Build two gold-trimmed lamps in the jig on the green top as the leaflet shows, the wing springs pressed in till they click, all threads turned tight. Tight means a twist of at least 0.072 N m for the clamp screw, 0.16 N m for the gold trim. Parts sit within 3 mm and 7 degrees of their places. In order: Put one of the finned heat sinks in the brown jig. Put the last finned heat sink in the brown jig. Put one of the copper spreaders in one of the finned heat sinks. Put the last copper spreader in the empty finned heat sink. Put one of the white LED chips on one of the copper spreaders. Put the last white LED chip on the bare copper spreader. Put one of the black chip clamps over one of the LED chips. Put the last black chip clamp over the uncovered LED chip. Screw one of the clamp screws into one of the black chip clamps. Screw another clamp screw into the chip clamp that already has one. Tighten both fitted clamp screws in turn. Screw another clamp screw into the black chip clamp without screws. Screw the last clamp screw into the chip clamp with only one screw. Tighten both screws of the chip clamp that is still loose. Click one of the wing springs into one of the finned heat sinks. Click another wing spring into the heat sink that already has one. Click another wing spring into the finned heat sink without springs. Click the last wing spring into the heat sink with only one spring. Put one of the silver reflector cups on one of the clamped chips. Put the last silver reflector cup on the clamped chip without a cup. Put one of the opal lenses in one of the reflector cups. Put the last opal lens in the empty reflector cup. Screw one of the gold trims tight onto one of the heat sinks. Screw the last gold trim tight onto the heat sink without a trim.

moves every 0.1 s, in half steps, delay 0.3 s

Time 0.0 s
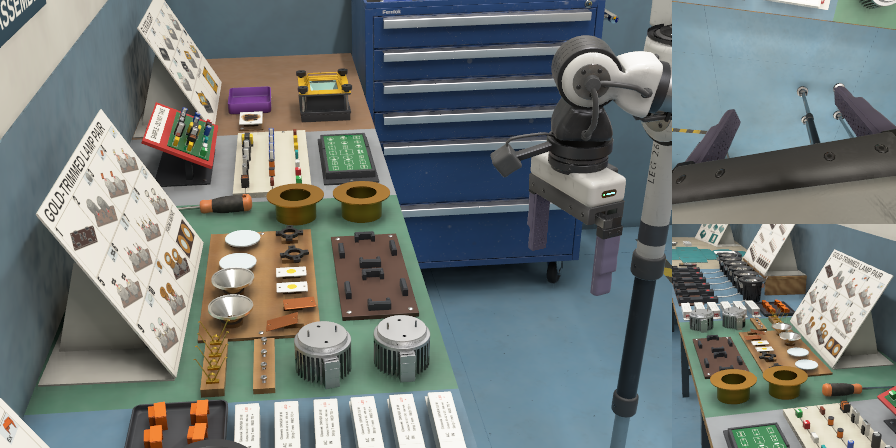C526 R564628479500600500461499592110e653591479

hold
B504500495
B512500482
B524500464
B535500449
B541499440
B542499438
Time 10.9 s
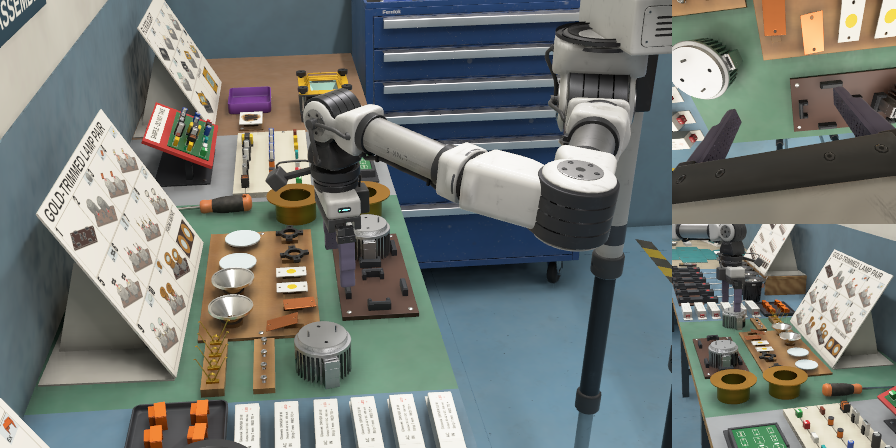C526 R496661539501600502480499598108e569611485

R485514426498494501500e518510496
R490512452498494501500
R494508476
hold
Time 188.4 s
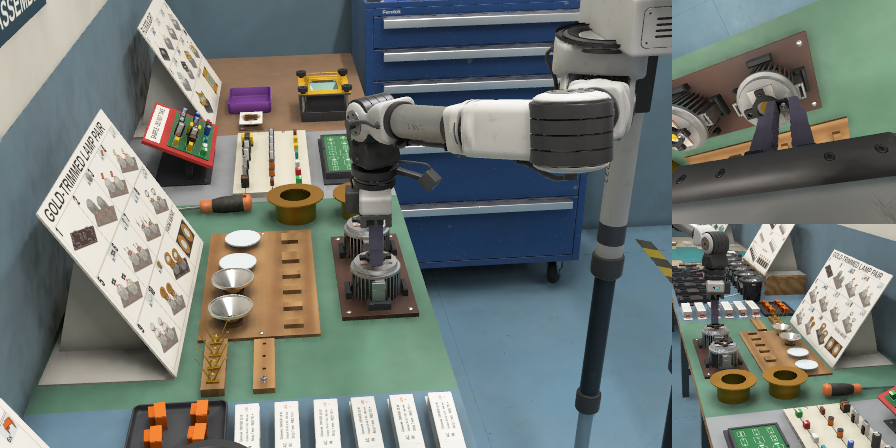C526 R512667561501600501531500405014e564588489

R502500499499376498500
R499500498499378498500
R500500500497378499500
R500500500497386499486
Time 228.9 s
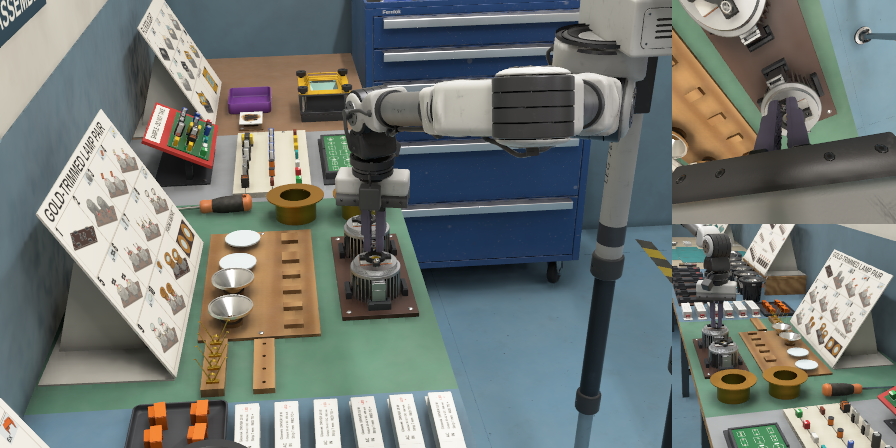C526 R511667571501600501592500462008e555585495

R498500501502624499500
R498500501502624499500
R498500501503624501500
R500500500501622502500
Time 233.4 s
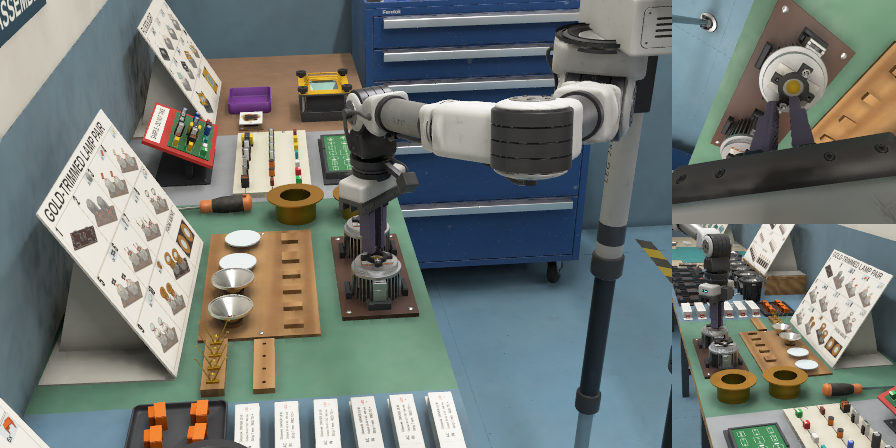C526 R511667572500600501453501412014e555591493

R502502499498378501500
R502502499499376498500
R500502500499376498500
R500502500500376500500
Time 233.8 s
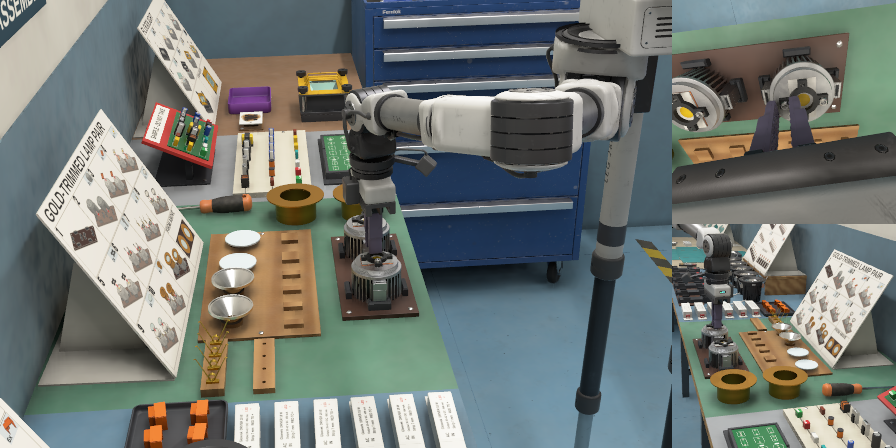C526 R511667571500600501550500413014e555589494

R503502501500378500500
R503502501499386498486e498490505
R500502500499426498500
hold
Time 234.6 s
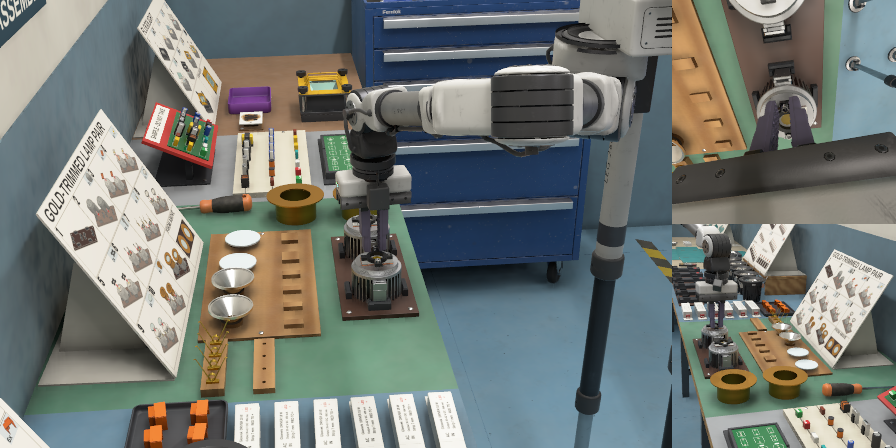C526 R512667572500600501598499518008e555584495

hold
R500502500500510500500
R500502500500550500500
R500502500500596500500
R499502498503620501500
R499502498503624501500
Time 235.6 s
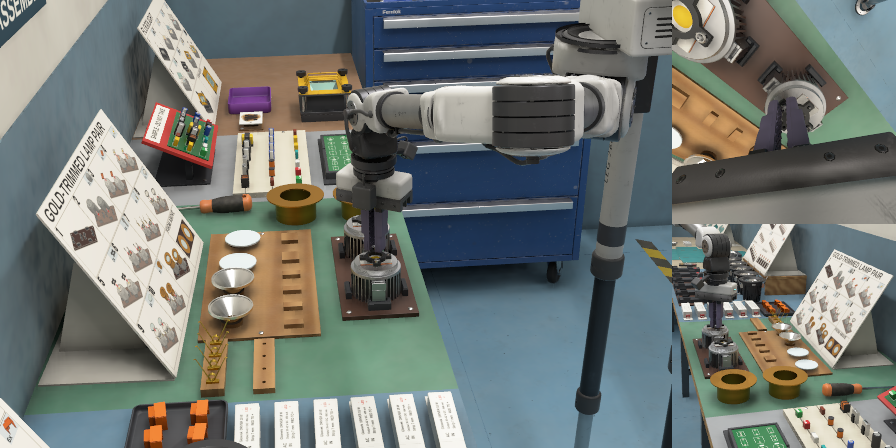C526 R512668572500600501567500426008e555587494

R498502501503624501500
R498502501503624501500
R498502501503624501500
R498502501503622501500
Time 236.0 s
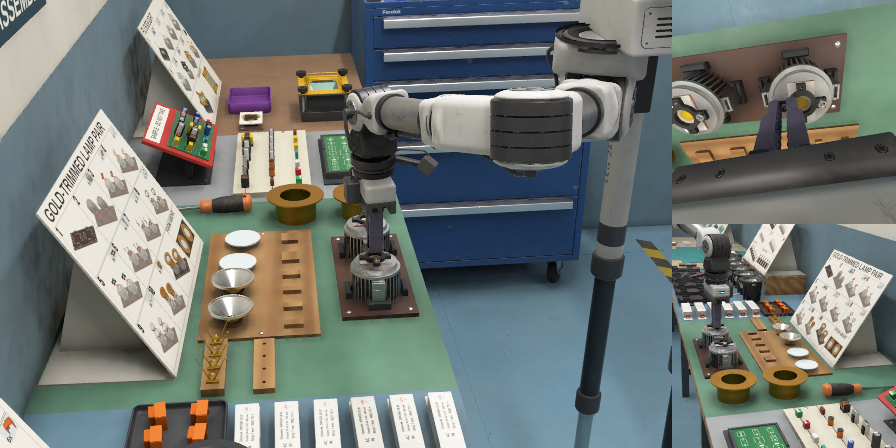C526 R512668571500600500495500400008e554591493

R499502503502622499500
R499502503500624500500e497520497
R498502501501624502500
R501504502503624501500
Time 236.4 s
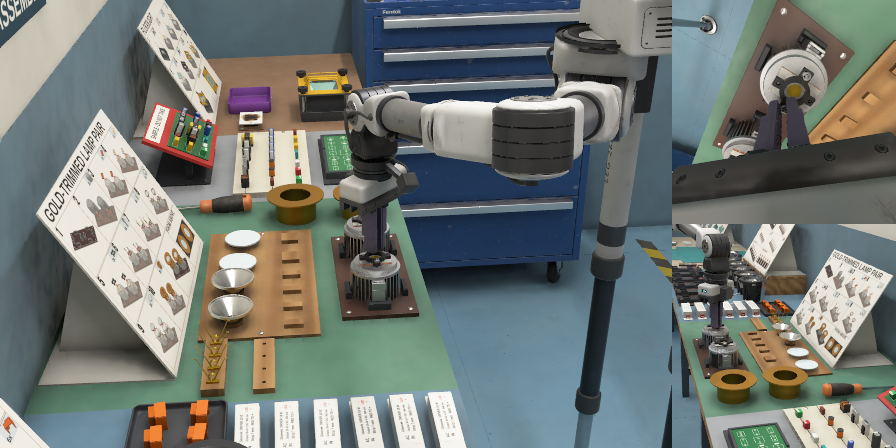C526 R512668571501600501413501451008e555593493

R501504502502622499500
R501504502502624499500
R501504502502624499500
R501504502502624499500
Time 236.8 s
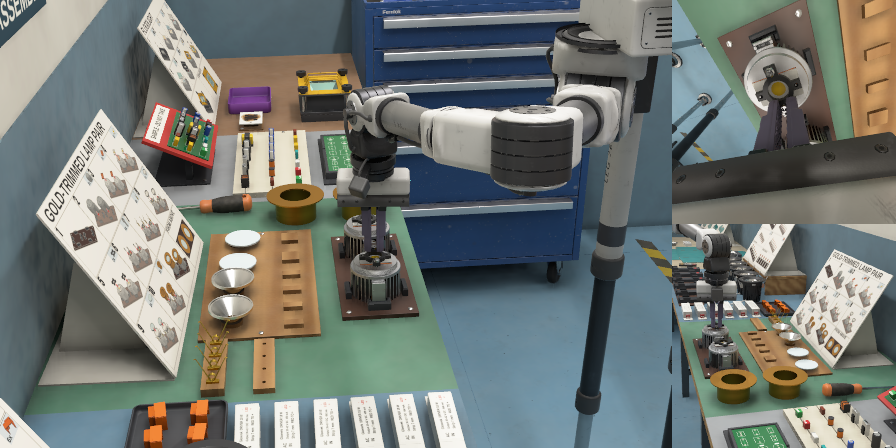C526 R511668571500600501404500527008e554596492

R503504501502624499500
R503504501502624499500
R500504500502622499500e501516497
R500504500500622500500
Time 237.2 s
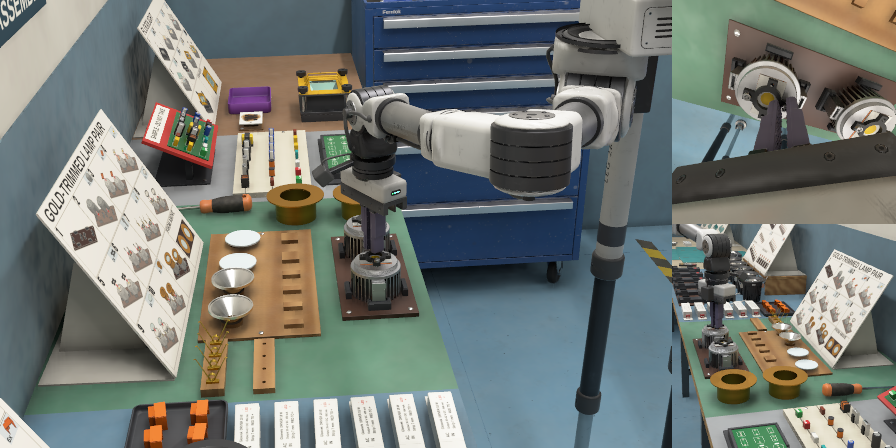C526 R511668572500600500472500596008e554598492

R502504499500624500500
R501504497500616500510
R499504498500574500506
hold
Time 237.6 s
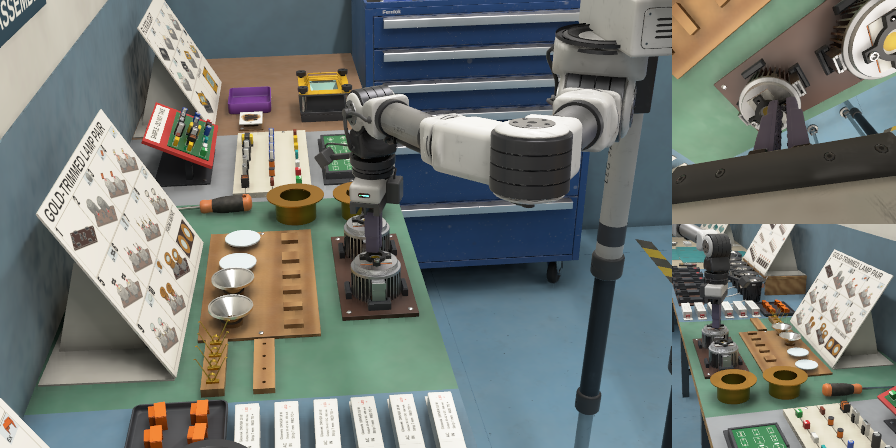C526 R512668572500600501558499582008e554600492

R499504498500504500500
hold
hold
hold
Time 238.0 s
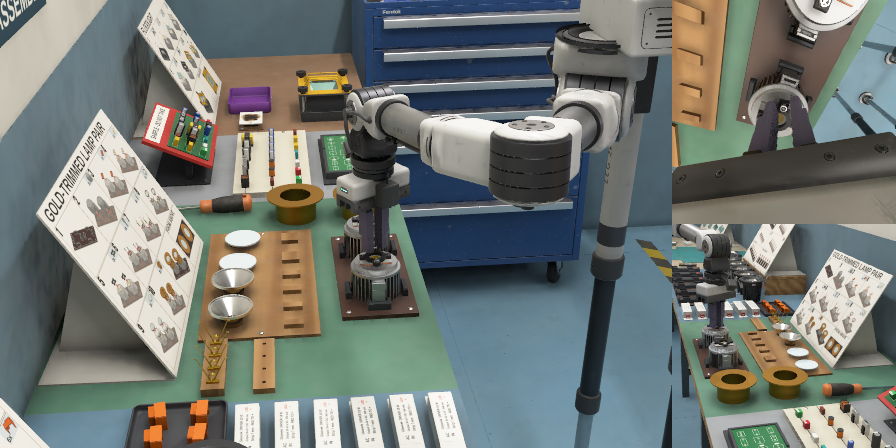C526 R512668572500600501581499559018e554600492

hold
R500504500500450500500
R500504500500400500500e500502500
R502504499501378497500
R501504497501376497500
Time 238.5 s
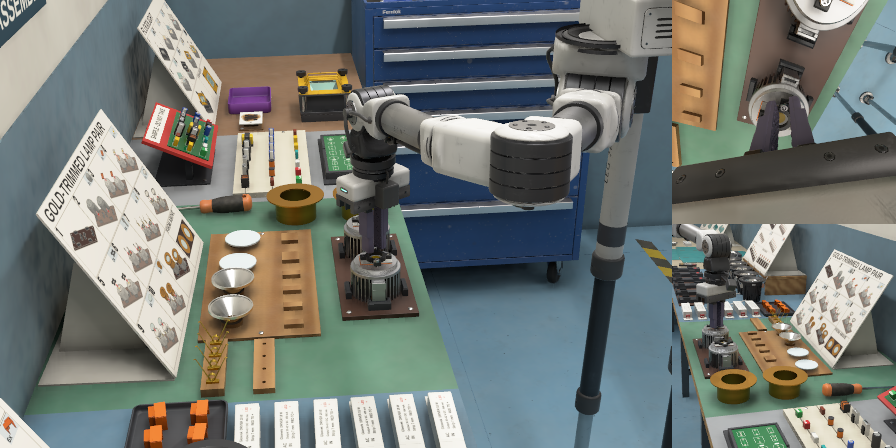C526 R511668572500600501579500561014e554600492

R501504497499374498500
R502504499499376498500
R502504499499376498500
R502504499499376498500
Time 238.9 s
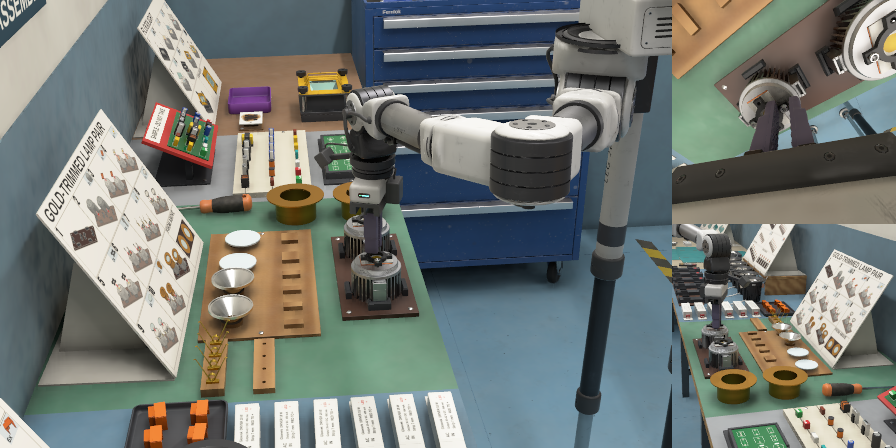C526 R511668571500600501493499600014e554599492

R502504499500378500500e501498502
R502504499500378500500
R503504501502376499500
R501504502500376500500
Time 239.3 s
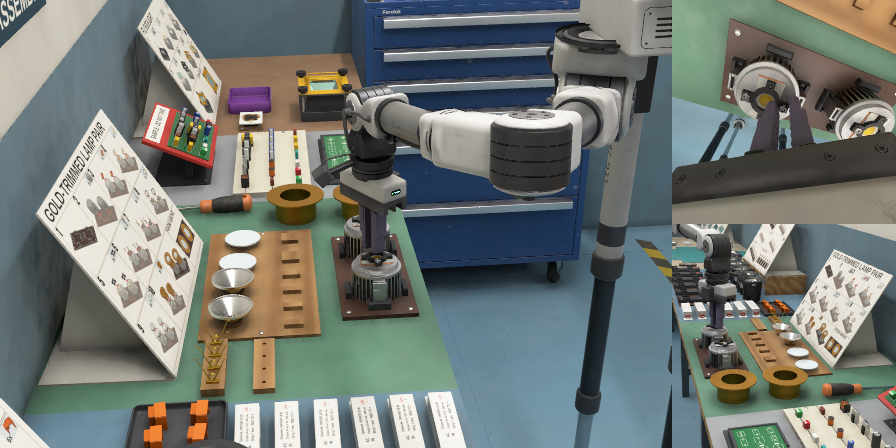C526 R511668571500600500417500556014e554597492

R501504502499378498500
R502504499499378498500
R502504499500376500500
R501504497500376500500e504496498
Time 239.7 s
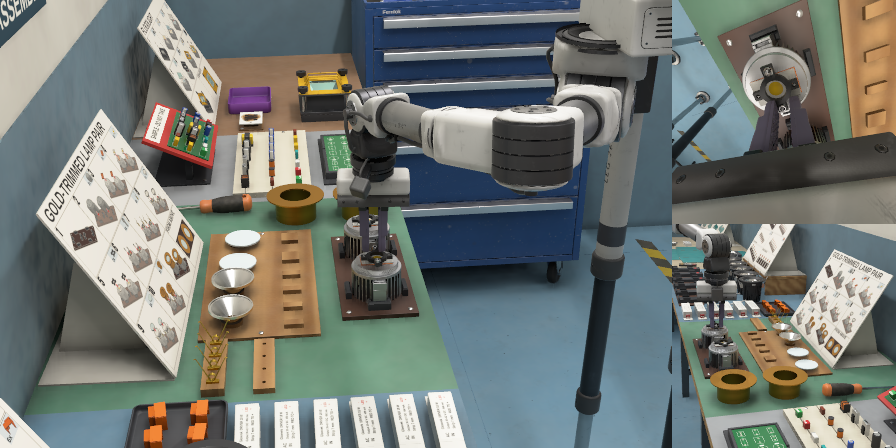C526 R511668572500600500404500471014e554594493

R499504498501376497500
R500504500501376497500
R502504499499378498500
R502504499499378498500
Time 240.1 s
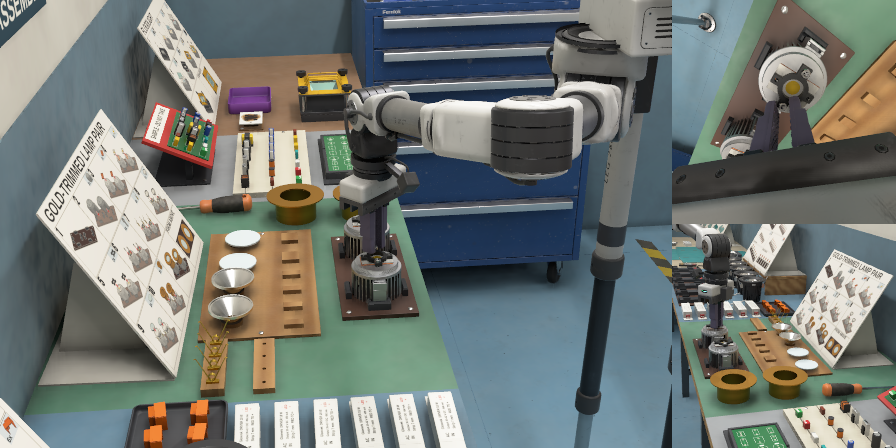C526 R511668571500600501453501412014e555593493

R502504499499376498500
R502504499499376498500
R502504499499378498500e499494503
R502504499499378498500
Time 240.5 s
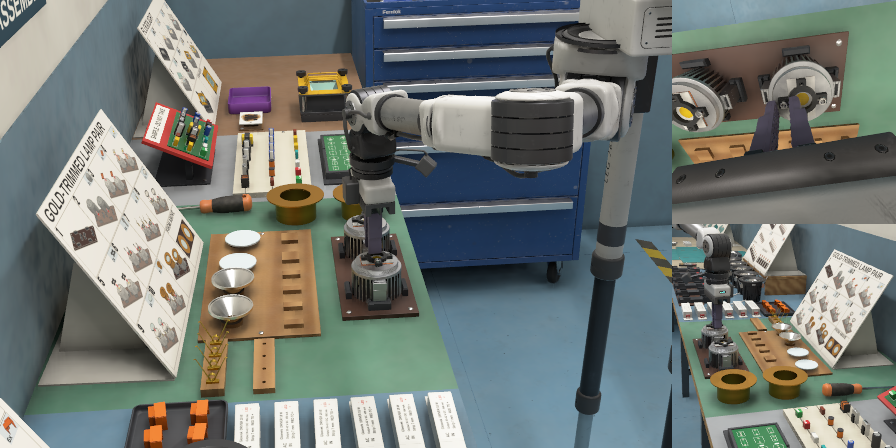C526 R511667571500600501550501413013e555589494

R503504501499376498500
R503504501499384498486
R503504501500426500500
R502504499
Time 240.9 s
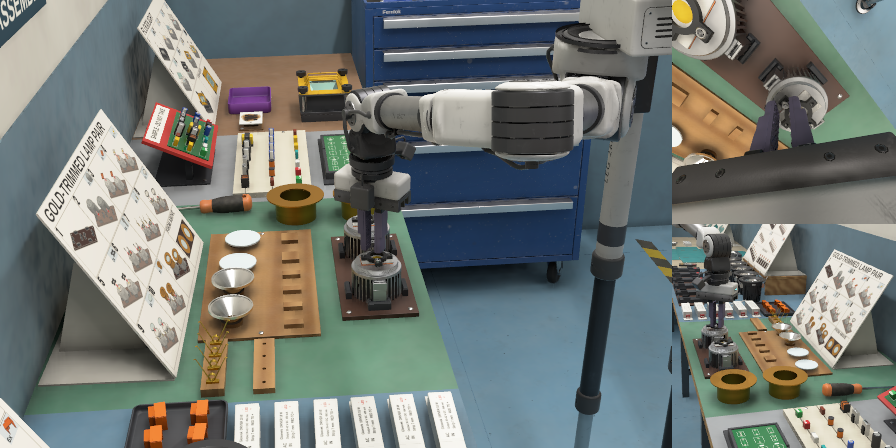C526 R511668571500600501599500485014e555586494

hold
hold
hold
hold
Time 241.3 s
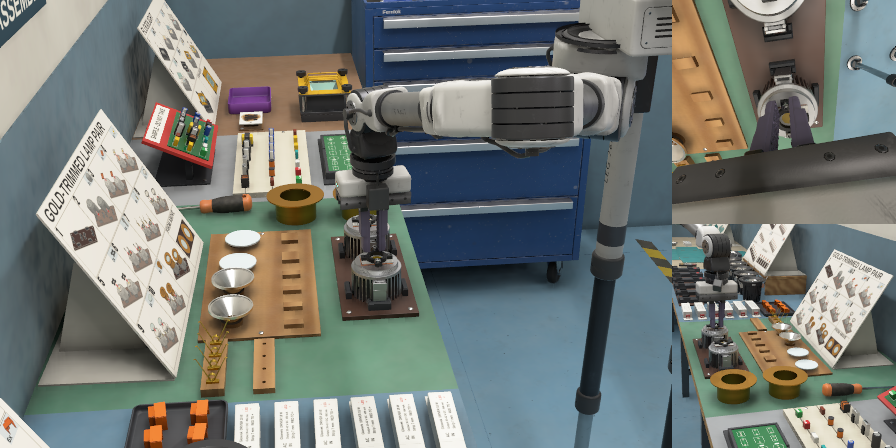C526 R511668571500600501599500517008e555584495

hold
R500504500502508499500
R500504500502550499500
R500504500500596500500
R497504499500620500500
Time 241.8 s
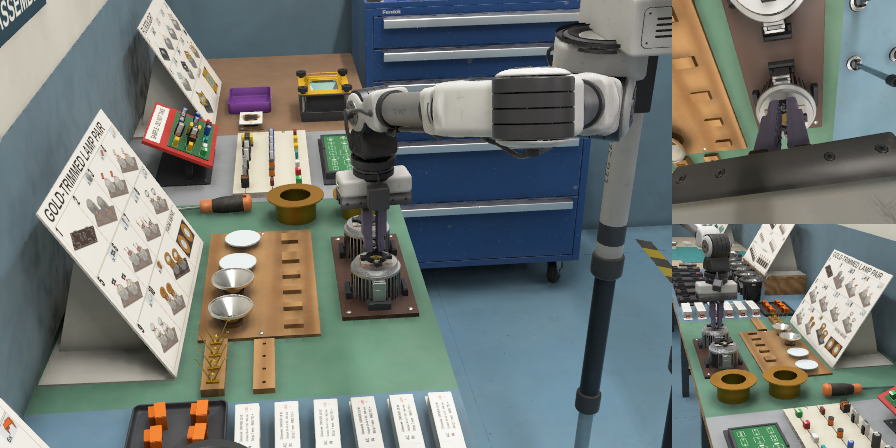C526 R512667571500600501599500516008e555584495

R497504499502626499500
R497504499503626501500e501528493
R498504501503624501500
R498504501501624502500
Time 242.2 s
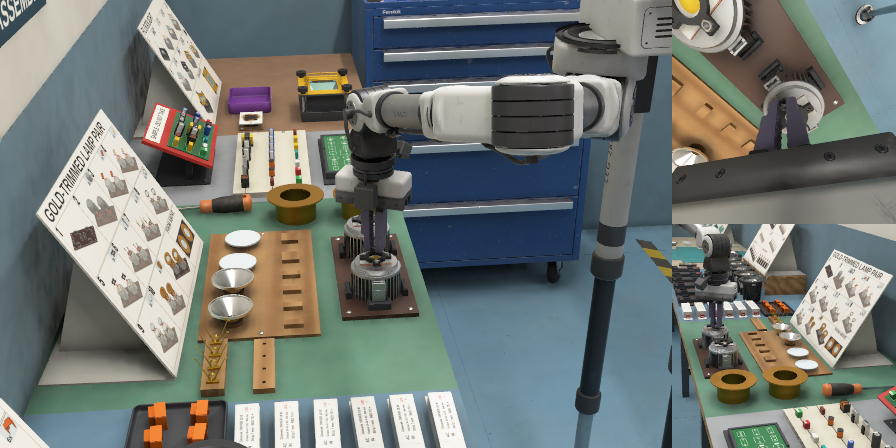C526 R512668571501600501582500442008e555587494

R498504501501626502500
R497504499503626501500
R497504499502626499500
R497506499502626499500
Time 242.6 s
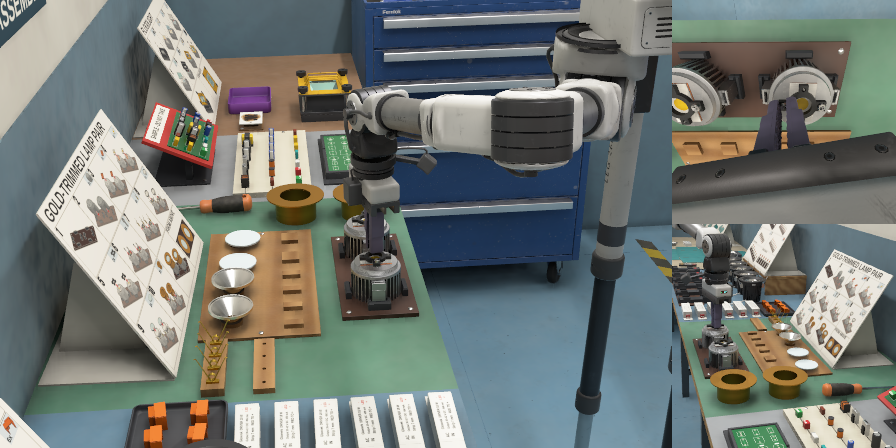C526 R512668571500600500506500400008e554591493

R498506501503626501500
R498506501503624501500e502520495
R498506501501624502500
R498506501500626500500
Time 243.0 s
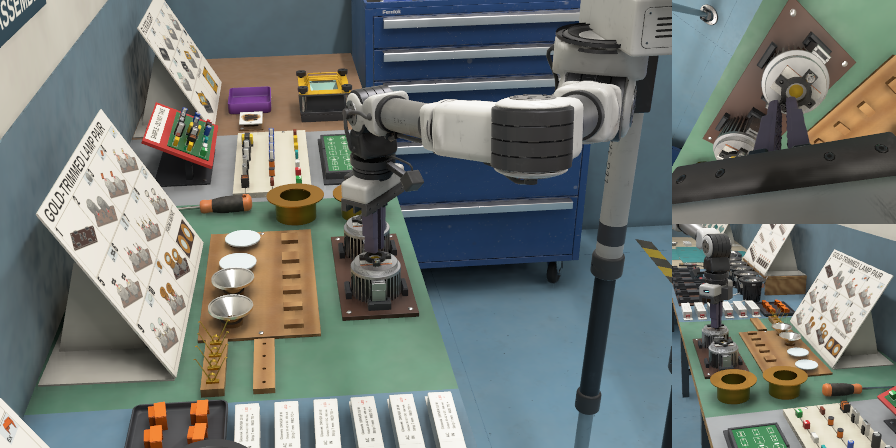C526 R512667571501600501426501433008e555593493

R498506501502626499500
R498506501503624501500
R498506501503626501500e501520497
R498506501502626499500
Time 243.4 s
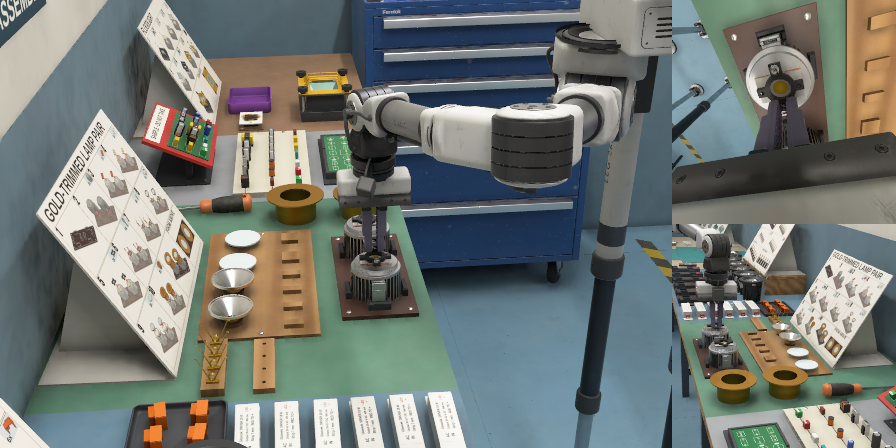C526 R512668571501600500401501516008e554595492

R498506501500624500500
R498506501501624502500
R498506501503626501500
R498506501502626499500
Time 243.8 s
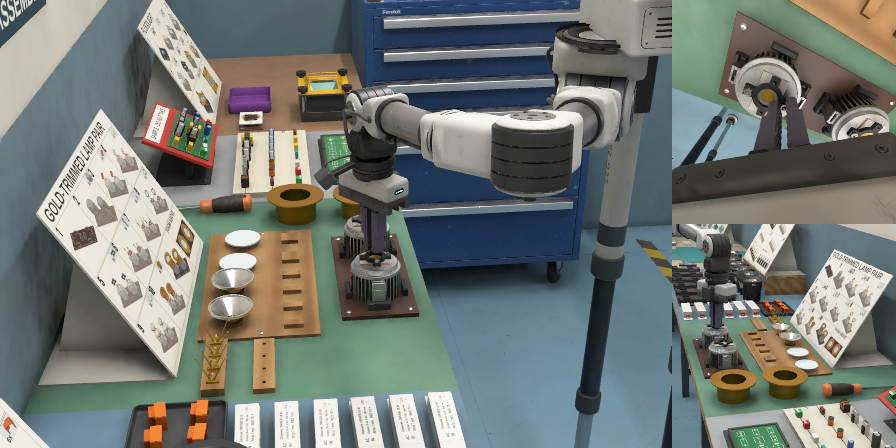C526 R512668571500600500461500592008e554597492

R498506501502626499500e499518498
R498506501502626499500
R498506501503616501510
R498506501501576502506
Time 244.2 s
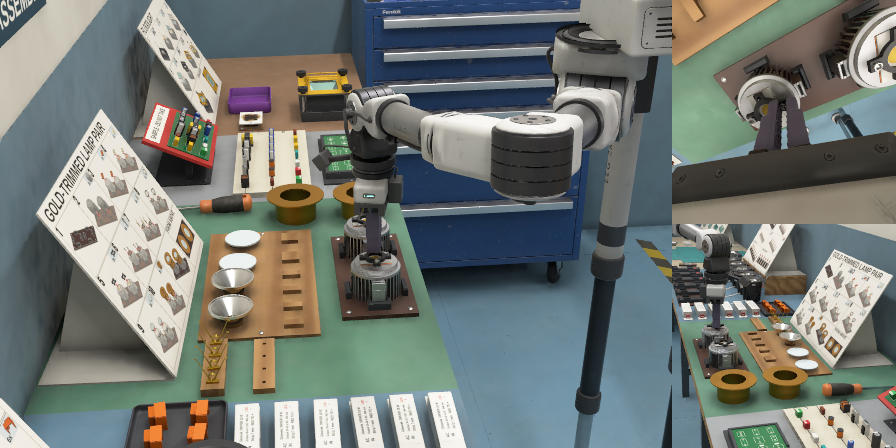C526 R512668571501600501547499588008e554599492

hold
hold
R497506499
R500506500502502499500
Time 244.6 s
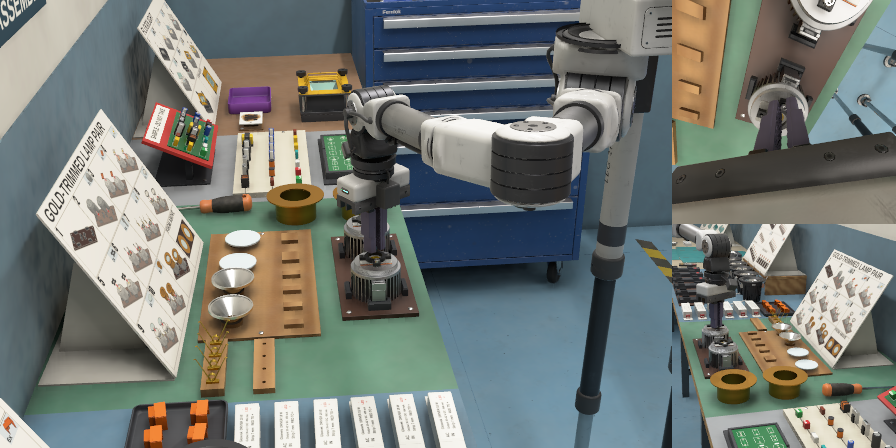C526 R511668571500600500581500559014e554600492

hold
hold
hold
hold
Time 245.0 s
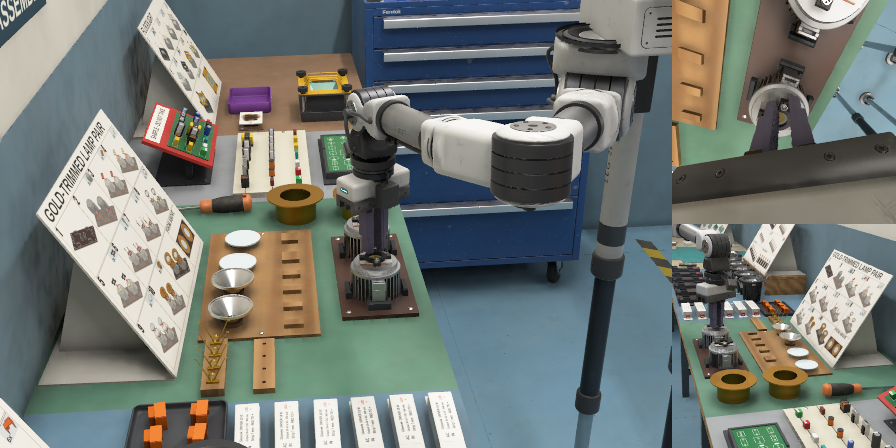C526 R511668571500600501581499559014e555600492

R500506500499454498500
R500506500499406498500
R500506500500386500500
R502506499502384499500
R502506499501384497500e503504497
R500508500501384497500
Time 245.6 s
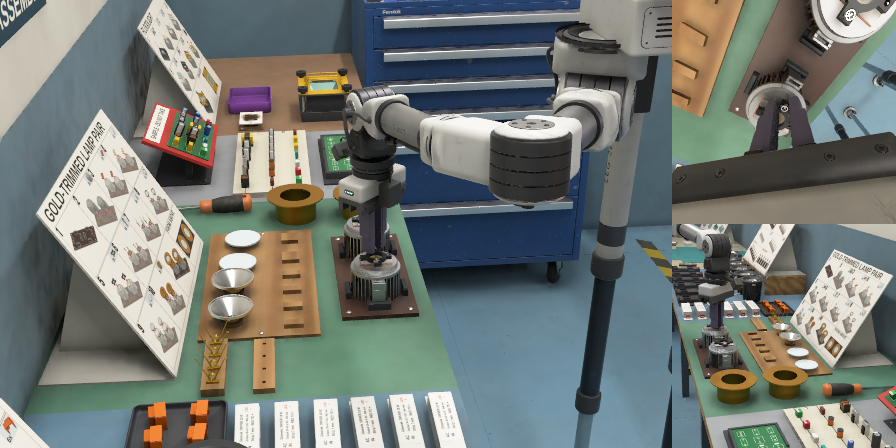C526 R511668572500600500540500592014e554599492

R500508500499384498500
R502508499499384498500
R503508501502384499500
R503508501502384499500
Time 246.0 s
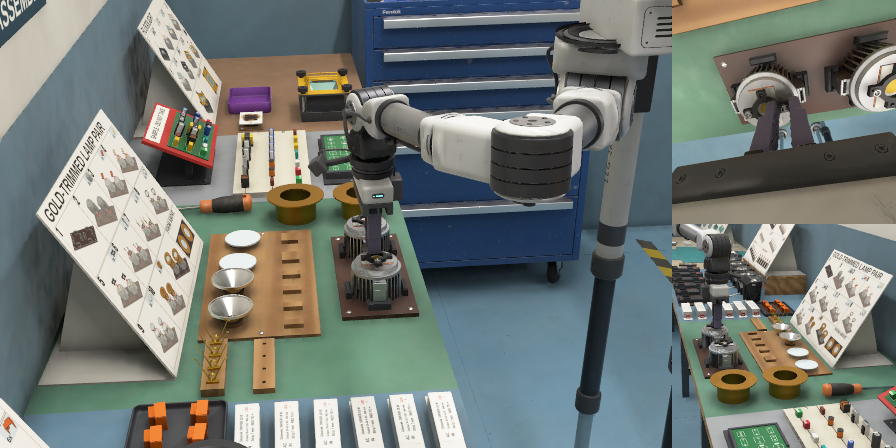C526 R511668571500600501468499595014e554598492

R503508501501384497500
R501508502501384497500
R502508504500384500500e498502501
R501508502500384500500
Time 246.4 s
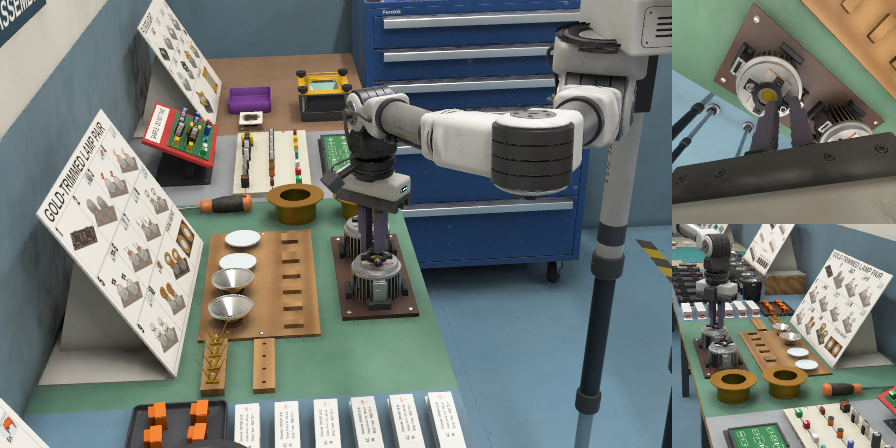C526 R511668571500600500408500539014e555596492

R501508502502384499500
R500508500501392497486
R502508499499432498500
R503508497499474498500
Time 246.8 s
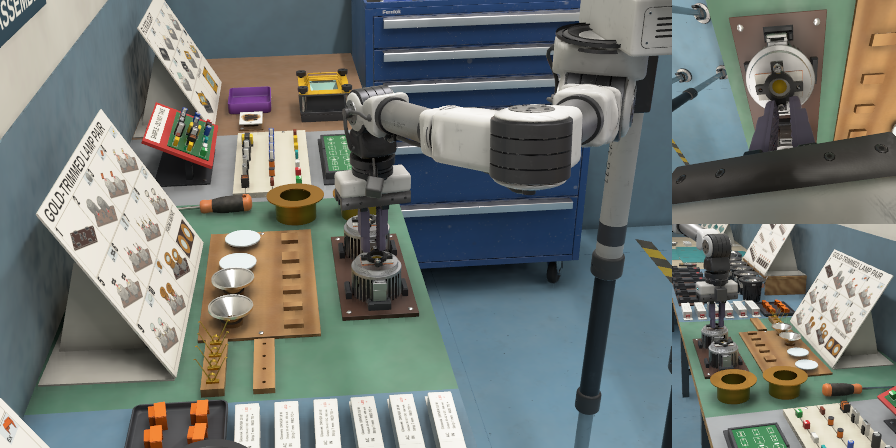C526 R511668572500600501414500448014e554595493

hold
R497500499500500500500
hold
hold
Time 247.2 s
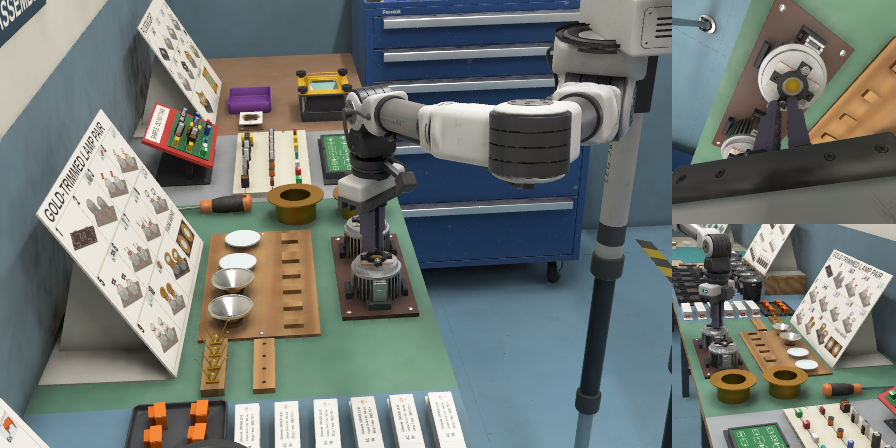C526 R511668572500600501433500426008e554594493

R499500498500500500510
hold
R499500498500500500507
hold
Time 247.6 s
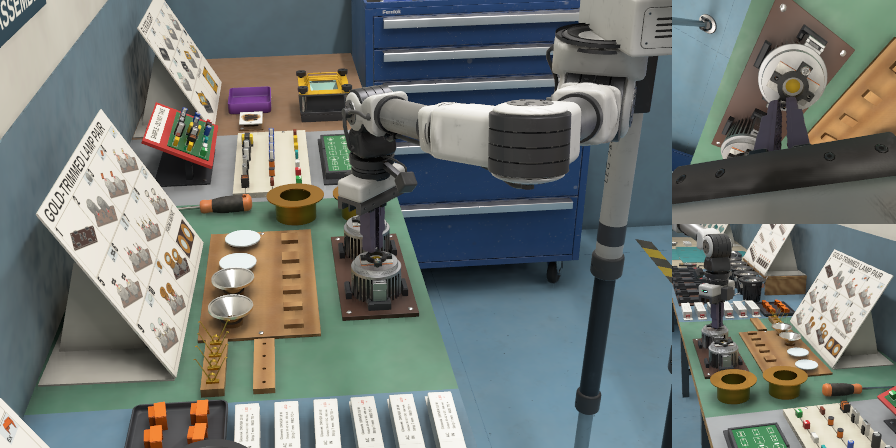C526 R511668572500600501434501425008e554594493

hold
hold
hold
hold
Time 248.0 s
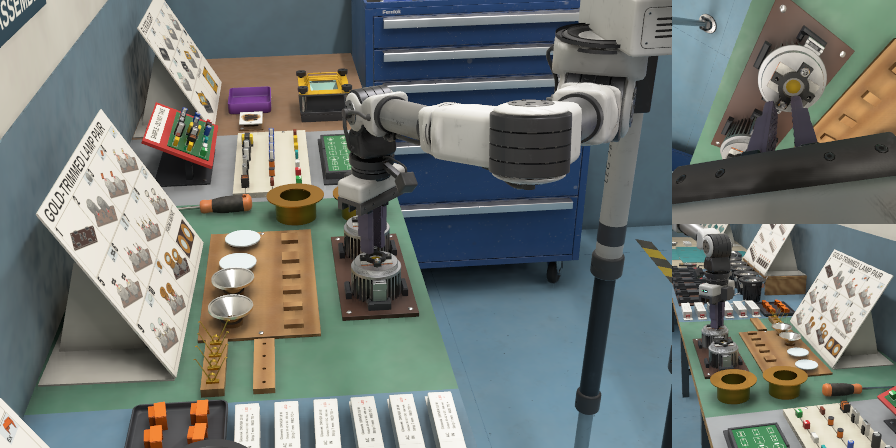C526 R511668572500600501434501425015e554594493

R499492498500456500500
R501484493500410500500
R503488481500390500500
R502496471500390500500
R503500466500390500500
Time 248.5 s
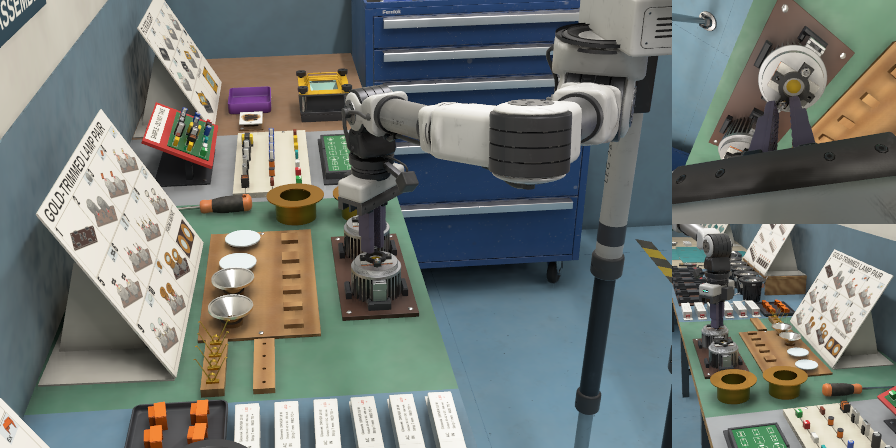C526 R511666571500600501460501408015e555592493

R503500468500388500500
R503500472499388498500
R502502475499388498500e520490496
R500508485500390500500
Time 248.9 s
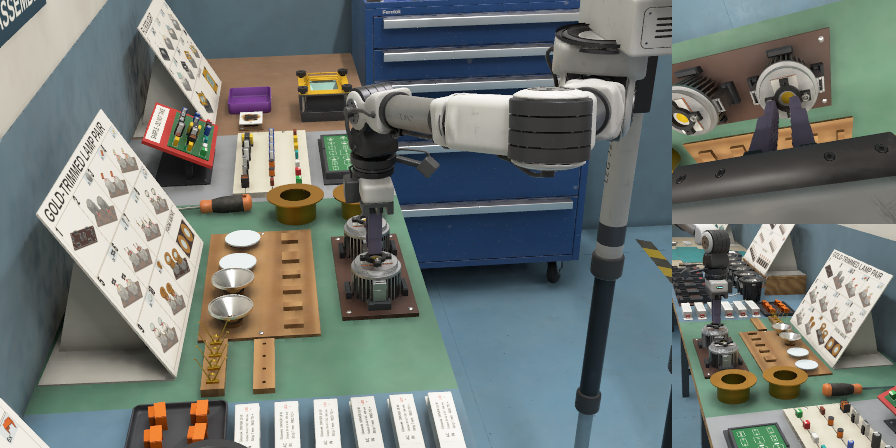C526 R512665565500600501539501408015e562588491

R500510491500396500500
R501510497500434500500
R500508500500474500485
R500506500
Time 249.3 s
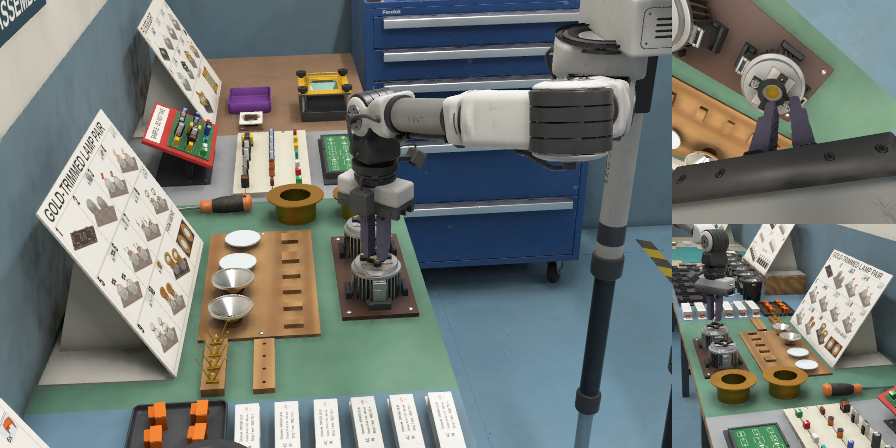C526 R512667561500600501593500463015e565586490

hold
R500502500
hold
hold
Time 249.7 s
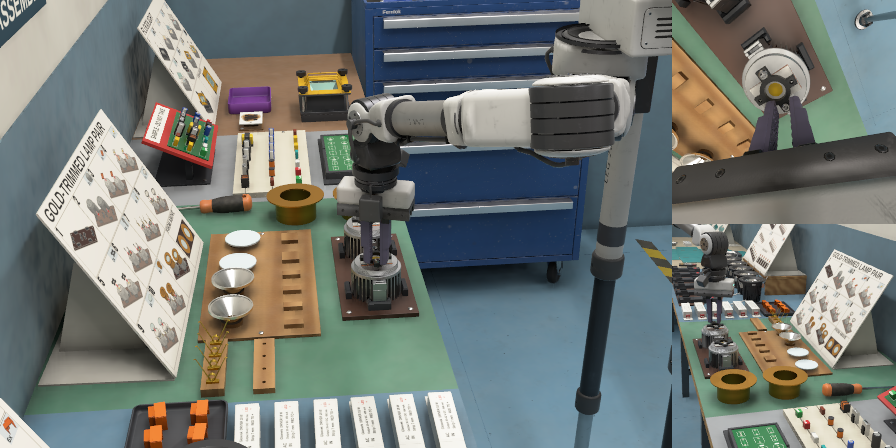C526 R512667561500600501597500474013e565585490

hold
hold
R498502501500510500500
R498502501500550500500
R498502501500592500500
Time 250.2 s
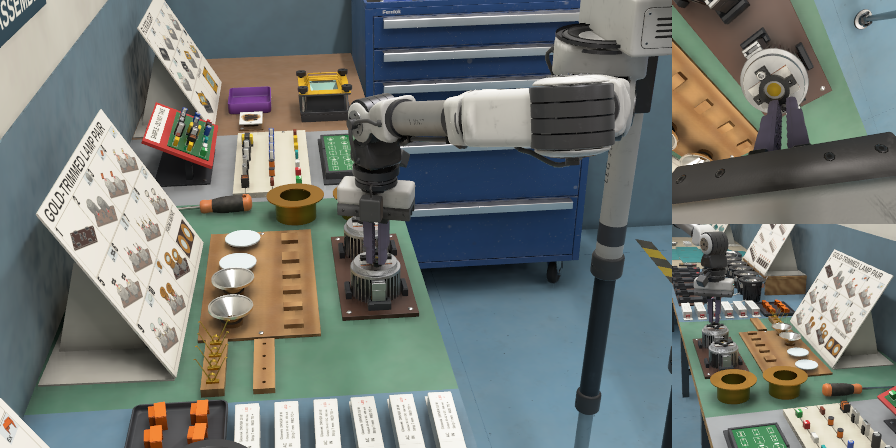C526 R512668561500600501596500474008e565585490

R498502501501616502500
R498502501501620502500
R498502501500622500500
R498502501500622500500
